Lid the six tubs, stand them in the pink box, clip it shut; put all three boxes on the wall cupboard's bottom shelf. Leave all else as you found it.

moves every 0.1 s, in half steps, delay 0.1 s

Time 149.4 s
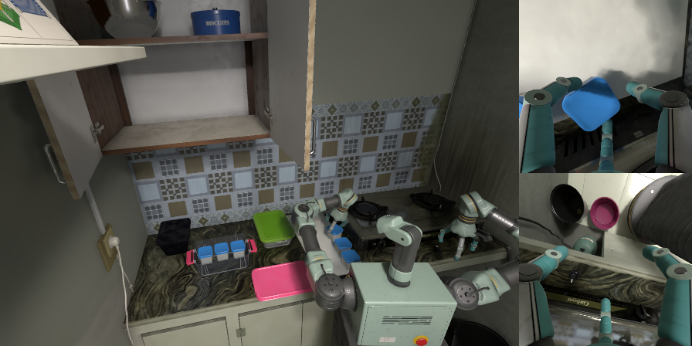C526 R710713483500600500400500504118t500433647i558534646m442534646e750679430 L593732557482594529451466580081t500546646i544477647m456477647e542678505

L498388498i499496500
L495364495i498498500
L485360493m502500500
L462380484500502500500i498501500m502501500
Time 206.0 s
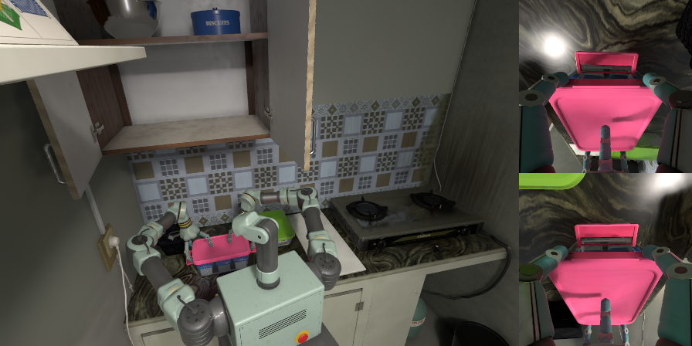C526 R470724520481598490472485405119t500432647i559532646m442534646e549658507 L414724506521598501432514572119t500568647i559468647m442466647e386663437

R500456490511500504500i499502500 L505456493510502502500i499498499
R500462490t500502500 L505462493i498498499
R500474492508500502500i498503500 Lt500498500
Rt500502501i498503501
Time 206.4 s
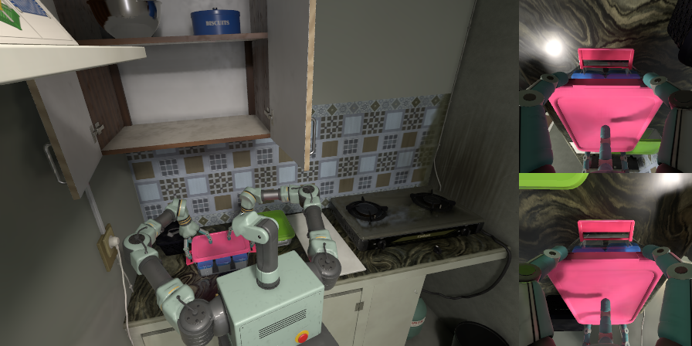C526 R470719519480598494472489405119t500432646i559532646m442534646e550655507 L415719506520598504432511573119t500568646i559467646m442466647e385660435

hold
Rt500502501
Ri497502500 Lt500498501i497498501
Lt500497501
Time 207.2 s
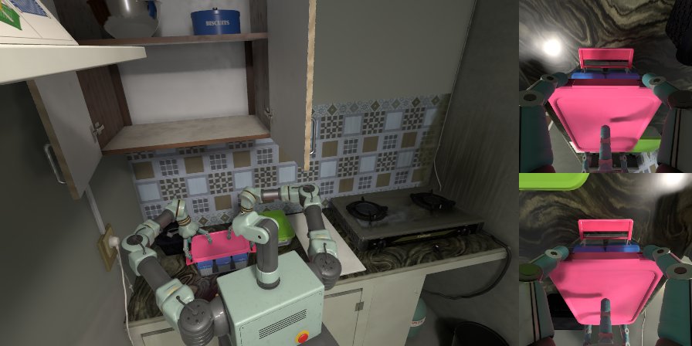C526 R470718519481598497472491405118t500433647i559534647m442534646e550654506 L414719506521598507432509573119t500567647i559466646m442466647e384660434

R489514482i496502500 L497528483
R494516491 L502520492i496498501
L507512497502502498500i495498501
R503504505 L511504504
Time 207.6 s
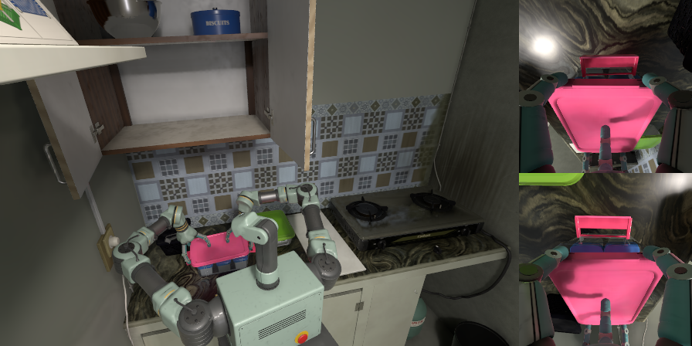C526 R469720516483599503472498404118t500433647i559534646m442534646e548653506 L413723503523597512432507573119t500567647i559466647m442466647e379664429

R506498509 L515498509
R510496512i496501501 L518496514
R509498514t500502500 L517498516i495499500
R508506512495500503500 L516502513496500501500
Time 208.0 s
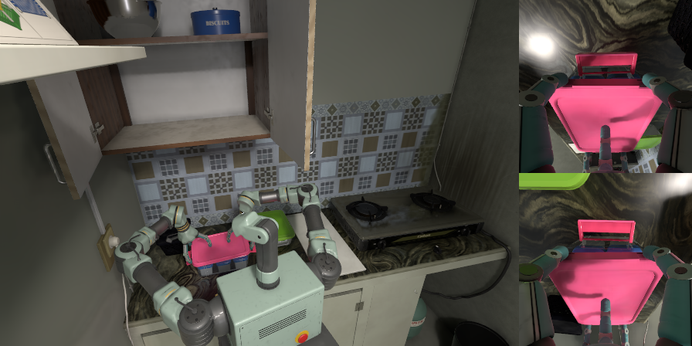C526 R470721518483599503472498404118t500433647i559534647m442534646e549653506 L414723505523597512433506574118t500567647i558466647m442466647e380665429

R504516509491500504500 L512506511491500502500
R503524507487500506500 L511508506487500504500
R501528504486500508500 L509510506487500504500
R502524502i495501500 L509508504
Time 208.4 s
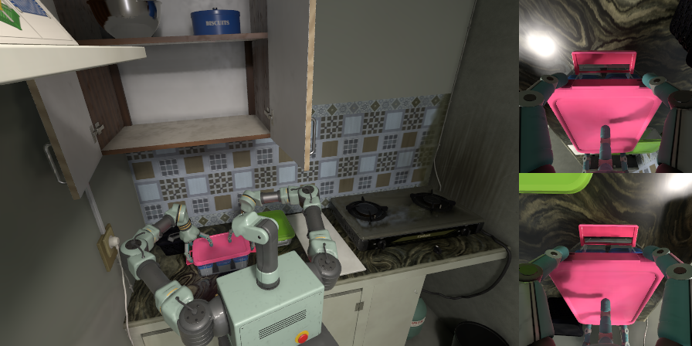C526 R471723520482598499472493404118t500433647i558534647m442534646e550655507 L415725506521597508432509573118t500567647i559466646m442466647e383664433

L508506502
R504506499t500501500 L503502496498502502500i494499501
R507500497 L495500493
R511498498 L489498492
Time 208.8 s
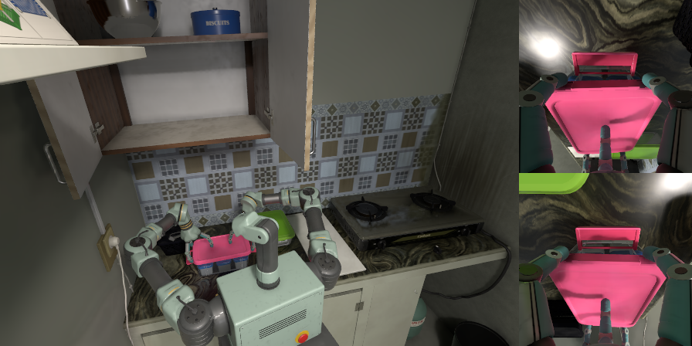C526 R471726520480598495472490405117t500434647i558534646m442534646e551659508 L415725507520598505432510573118t500567647i558466646m442466647e385664435

R515496499 L485498491i495500501
R513496498500500500500t500499500i498500501 L487496493t500499500
Ri500499500 L491496494t500501500i499501500
Ri503499500 Lt500502500i503501500
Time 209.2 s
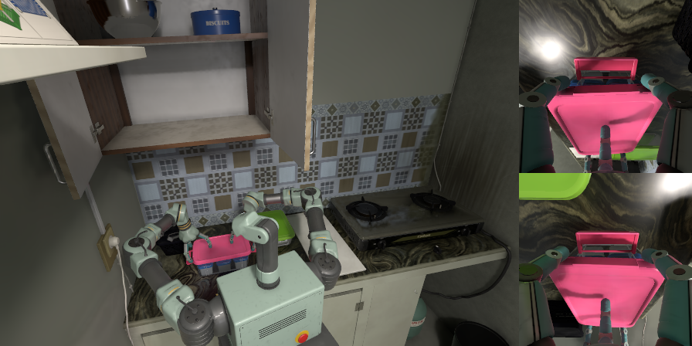C526 R473726520480598495472489405116t500434647i554535647m442534646e553659507 L413726506520598504433511573114t500565647i553466647m442466647e384664435

Ri503499500 Li504501500
hold
Li502500499
Ri501500500
hold
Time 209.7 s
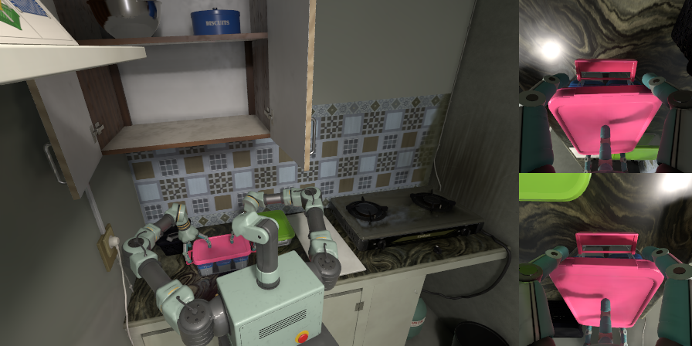C526 R473726520480598495472489405118t500433647i558534647m442534646e553659507 L413725506520598504433511573117t500567647i557467647m442466647e384664434

hold
L503498496
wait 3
R500494500494500499500 L502494500494500499500
R498492502488500498500 L504490503490500498500
R492492500 L509490506490500498500
R488496498 L513492505
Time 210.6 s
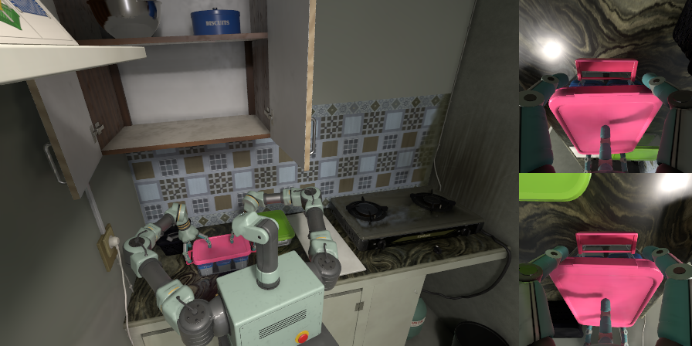C526 R473725520480598493472488405118t500433647i558534647m442534646e553659507 L413725506520598502433512573118t500567647i558467646m442466647e385664435

R485496495 L516496503
R485496493 L516496499
hold
R495494495 L509494498
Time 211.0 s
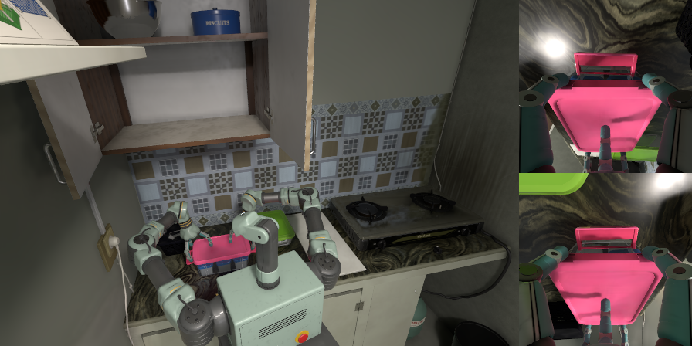C526 R471725520481598490472485405118t500433647i558533647m442534646e550659508 L415725507521598500433515572118t500567647i558467646m442466647e387663438

R497486495 L507488497
R497476495 L507478497
R497462493506500503500 L505464495506500499500t500498500i499498501
R498454489512500502500t500502500i498502499 L505456493512500500500
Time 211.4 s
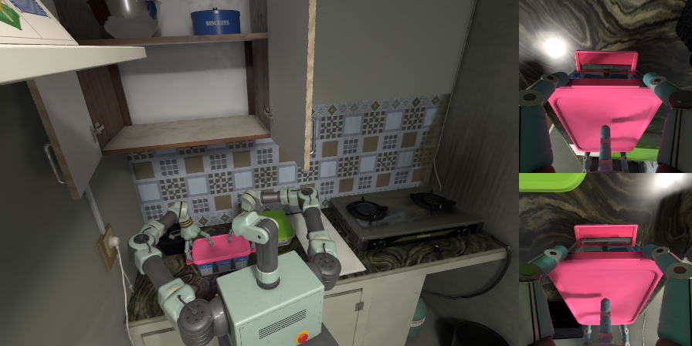C526 R470724520481598490471485405119t500432646i559532647m442534646e549658507 L415724507521598500432515572119t500568647i559468646m442466647e388662438

R498460489 L506460491i498498501
Lt500498500i497498500
R499486494504498503500t500502501i497503500 L505486495t500498500
Rt500503501 Li497497500
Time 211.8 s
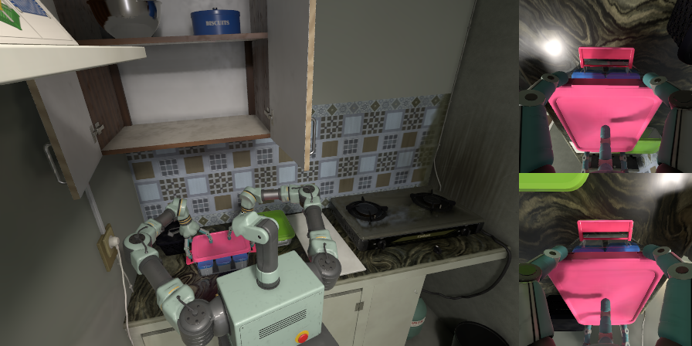C526 R470718519481598495471489405119t500432646i560532646m442534646e551655507 L415718506520598504432511573119t500568646i560467647m442466647e385660435

Ri496503501 Lt500497500i497497500
Li496497500
hold
R495496493502500500500i496502501 L505498495502502498500t500498501
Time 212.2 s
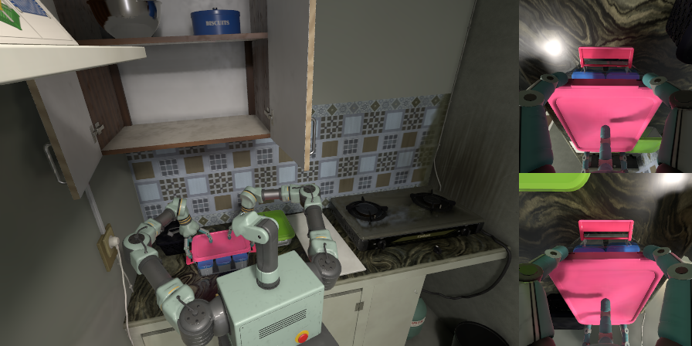C526 R470718519480598495472489405119t500433647i559533646m442534646e551654507 L415718506520598504432511573119t500567646i559466646m442466647e385660435

R491496486509500498500 L500506490509502496500
R485498481515500495500 L495518483516502493500i496498501
R485506481515500495500t500503500i495502500e472484497 L495526483516502493500i495498501
R489514484 L496530487
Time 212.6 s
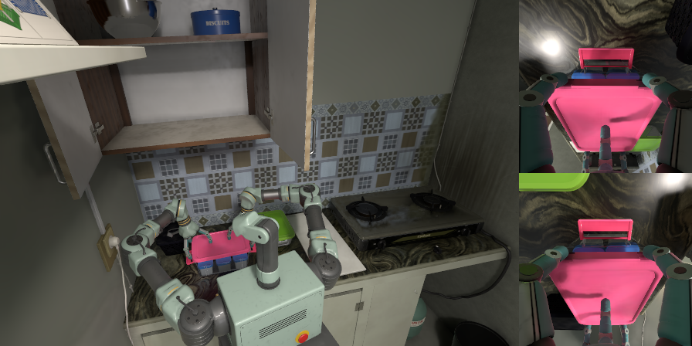C526 R470718519481598498471492405119t500433647i559533647m442534646e550653506 L415719506521597507433509573119t500567647i559466646m442466647e383661433

R494514491 L502522492
L506512499
R504504503i494502501 L511504504
R507500507 L516498511i495498500
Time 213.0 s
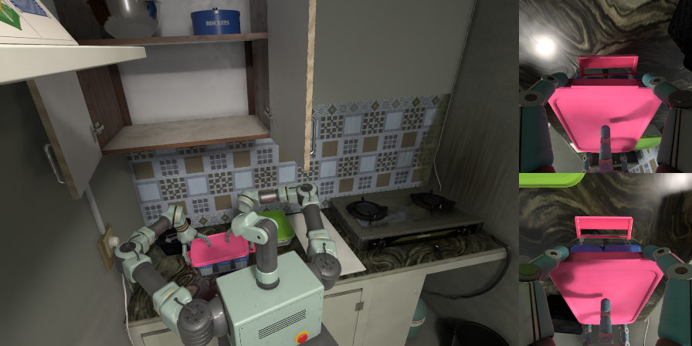C526 R469720517483599502471497404118t500433646i559534646m442534646e549652506 L413723504523597512433507574118t500567647i559466647m442466647e380664429

R508498512 L518496514
R509498514 L519498516t500498500
R508506514496498501500 L516500513496500501500
R504516509491500504500 L514506511491500502500i494498501
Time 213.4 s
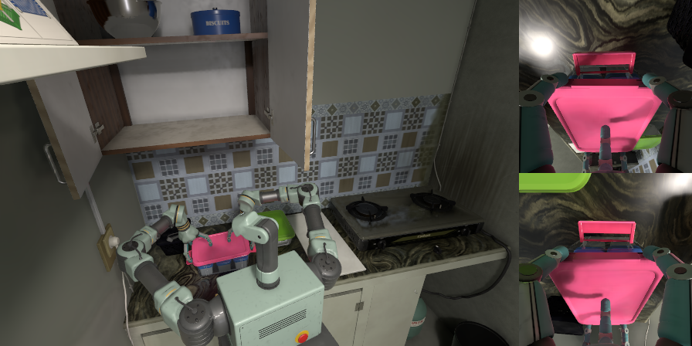C526 R470721519483599502471497404118t500433646i559534647m442534646e549653506 L415723506523597512433507574118t500567647i559466646m442466647e381665431

R501524506487500506500t500502501 L511508506487500504500
R501528504487500506500 L511510506487500504500
R499524504i494501501 L509508504
R500514500t500501500i494500501 L508506502
